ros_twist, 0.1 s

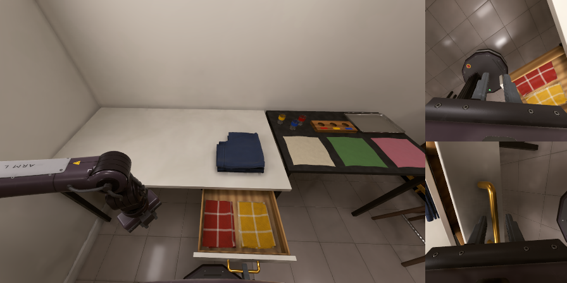R 187 -134 717, 81 -2 -59, -59 1 -81, 34. L 305 219 993, -1 0 -100, 76 -65 0, 26. Base. Head 0 46. Camera 133 1 1566, 70 0 -72, 0 -100 0

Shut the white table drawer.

right_twist: {linear: {x: 0.000, y: 0.000, z: 0.000}, angular: {x: 0.00, y: 0.00, z: 0.00}}
right_gripper: {position: 0.000}
left_twist: {linear: {x: 0.000, y: 0.000, z: 0.000}, angular: {x: 0.00, y: 0.00, z: 0.00}}
left_gripper: {position: 0.026}
cmd_vel: {linear: {x: 0.000, y: 0.000}, angular: {z: 0.00}}
head: {pan: 0.00, tilt: 0.00}
